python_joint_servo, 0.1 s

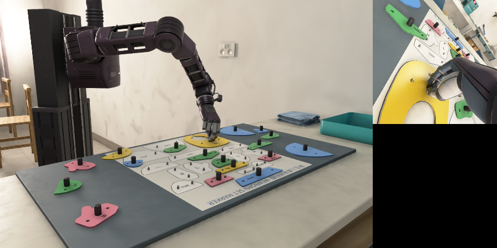R joints 100 9 -135 91 80 -77 140, 507 -95 32, -11 -2 -99, 51 -86 -4, 7, tips 13 29 105, 20 48 105, 5 49 106, -8 34 51, -18 34 46. Torso joints 639. Base. Camera 583 -1170 333, -15 96 -23, 99 15 0
arm.servo_j([1.753, 0.162, -2.356, 1.582, 1.405, -1.340, 2.445])
arm.gripper.move(0.007)
arm.move_thumb(0.013, 0.029, 0.105)
arm.move_index(0.020, 0.048, 0.105)
arm.move_middle(0.005, 0.049, 0.106)
arm.move_ring(-0.008, 0.034, 0.051)
arm.move_little(-0.018, 0.034, 0.046)
torso.move(0.639)
base.move(0.000, 0.000, 0.000)

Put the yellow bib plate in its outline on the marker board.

arm.gripper.move(0.010)
arm.move_thumb(0.013, 0.026, 0.105)
arm.move_index(0.020, 0.050, 0.105)
arm.move_middle(0.005, 0.052, 0.106)
arm.move_ring(-0.008, 0.034, 0.050)
